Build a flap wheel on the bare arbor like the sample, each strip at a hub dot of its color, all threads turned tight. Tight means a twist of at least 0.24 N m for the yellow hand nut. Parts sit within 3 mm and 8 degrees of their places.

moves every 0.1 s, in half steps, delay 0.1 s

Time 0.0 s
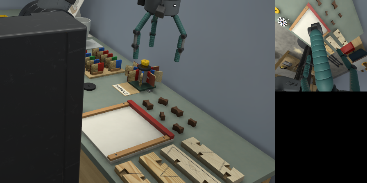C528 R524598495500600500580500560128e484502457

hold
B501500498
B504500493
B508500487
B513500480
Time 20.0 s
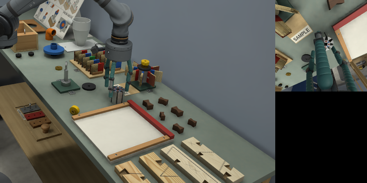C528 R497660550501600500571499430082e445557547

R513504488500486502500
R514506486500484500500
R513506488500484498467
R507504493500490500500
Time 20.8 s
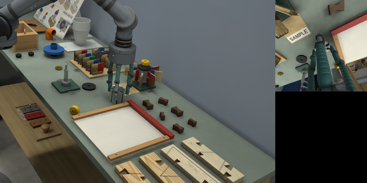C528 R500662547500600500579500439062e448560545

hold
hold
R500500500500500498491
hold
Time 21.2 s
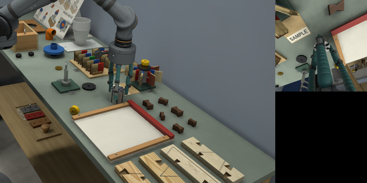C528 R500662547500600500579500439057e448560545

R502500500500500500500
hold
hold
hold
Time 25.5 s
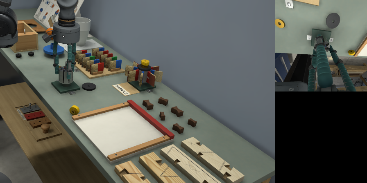C528 R446654564500600500600500496057e409535552

hold
hold
hold
hold
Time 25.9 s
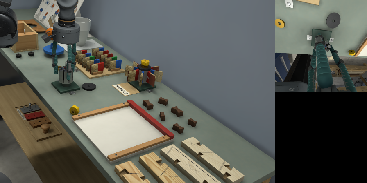C528 R445654564500600500600500496064e409535552

R502486500
R502464500
R506436501500502500500
R517410504500508500500
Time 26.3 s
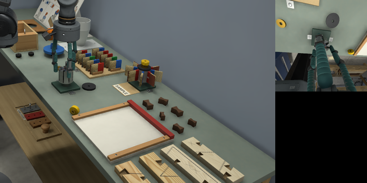C528 R446651564500600500600500496067e406534551

R545412508500518500509
R583442515498530502500
R599492519498536502500
R593546520500538500500
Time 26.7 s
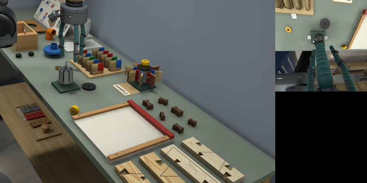C528 R455634566500600500599500483074e404534551

R564586512500540498500
R529606506500540498500
R506602503502534498500
R500578500502526498500
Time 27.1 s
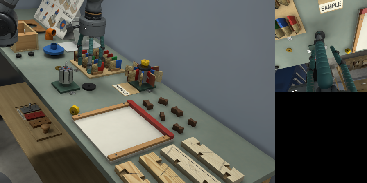C528 R469649569499600499590501456076e423541557

R500546498500518498500
R500520500500508498500
hold
R500500500
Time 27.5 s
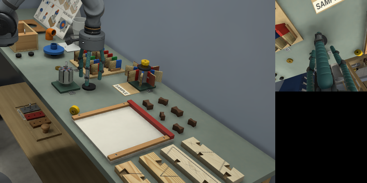C528 R469661569499600500583500444076e429545559

hold
R502504500
R502512500
R502520500
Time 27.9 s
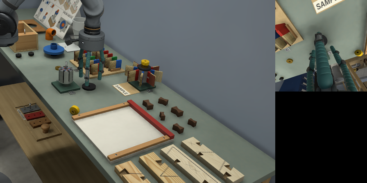C528 R469661569500600500583500444076e429545559

R500528498
R500530500
R500522500
R500512500500500498473
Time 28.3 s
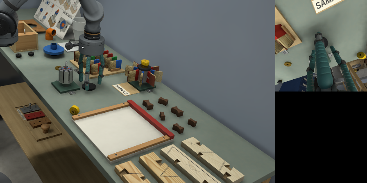C528 R469666569500600500583500444076e433547559

R500506500
hold
hold
hold
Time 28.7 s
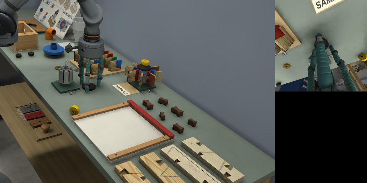C528 R469668569500600500583499444063e434548560

hold
hold
hold
R500494500
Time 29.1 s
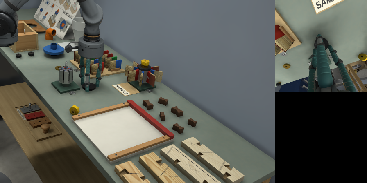C528 R469668569500600500583499444057e433548560

R504488497
R519488491
R536490485
R548496480
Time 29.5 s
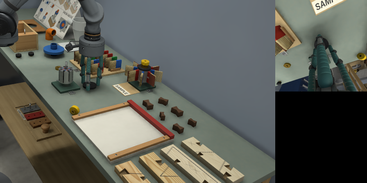C528 R471666568500600500583499444057e433548559

R551500477
R544506480
R530510486
R515512494
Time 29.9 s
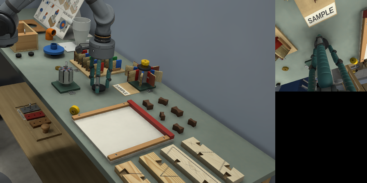C528 R481666564500600500583500444057e439552556

R504508499
R500504500
hold
hold
